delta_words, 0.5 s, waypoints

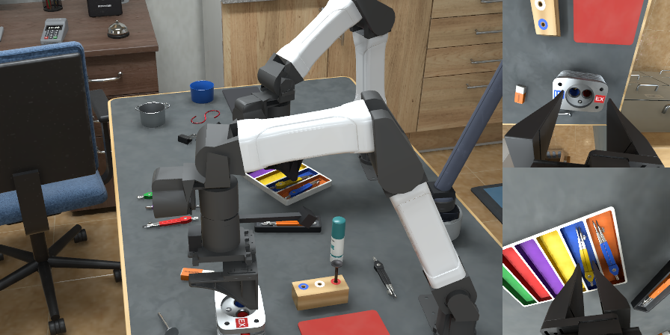R 85 786 1325, -1 100 0, 50 1 -86, 21. L -6 693 822, 2 100 -3, 6 -3 -100, 75. Camera 815, -1 50 87, 100 1 0

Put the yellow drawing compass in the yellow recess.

R down 13 tipaway 0 L right 0
